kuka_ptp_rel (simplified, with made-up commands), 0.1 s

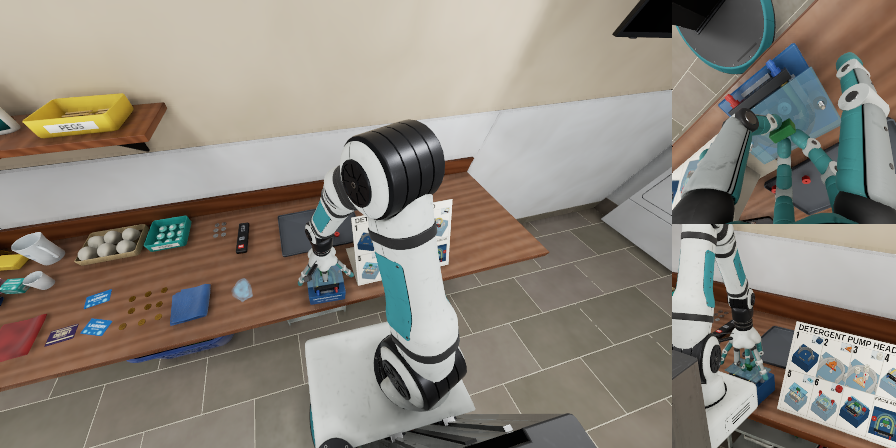R joints -19 23 130 0 27 21, 429 129 118, 0 0 -100, 100 -3 0, 18, tips 0 -18 146, 91 -30 145, 10 14 146, -10 14 146, -99 -32 141. Torso joints 766. Base. Camera 18 172 881, 63 -14 -76, -21 -98 0

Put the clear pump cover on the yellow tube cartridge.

GRIP(20.5)
SET_index({index_x 11.4, index_y -3.0, index_z -6.2})
SET_little({little_x -5.7, little_y -2.0, little_z -5.5})
